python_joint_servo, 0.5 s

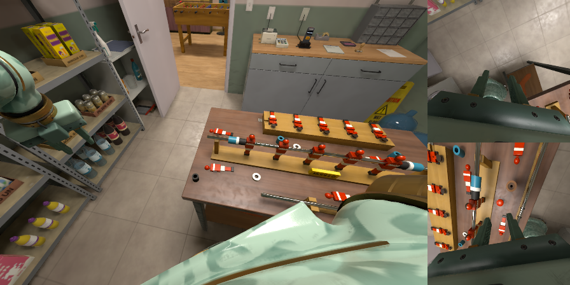R joints -55 31 99 116 133 -144 117, 38 -632 193, 16 -12 -98, -97 16 -18, 34. L joints 80 41 -60 106 125 -140 -51, 500 218 213, 19 6 -98, 32 -95 0, 42. Torso joints 369. Base. Head -23 50. Camera 126 -30 521, 59 -25 -77, -39 -92 0
right.servo_j([-0.952, 0.539, 1.734, 2.020, 2.318, -2.513, 2.047])
right.gripper.move(0.034)
left.servo_j([1.392, 0.709, -1.051, 1.843, 2.183, -2.442, -0.887])
left.gripper.move(0.042)
torso.move(0.369)
base.move(0.000, 0.000, 0.000)
head.move(-0.401, 0.879)

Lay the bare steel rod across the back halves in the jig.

right.servo_j([-0.797, 0.289, 1.697, 2.024, 2.121, -2.495, 2.090])
left.servo_j([1.391, 0.709, -1.050, 1.842, 2.182, -2.441, -0.888])
left.gripper.move(0.043)
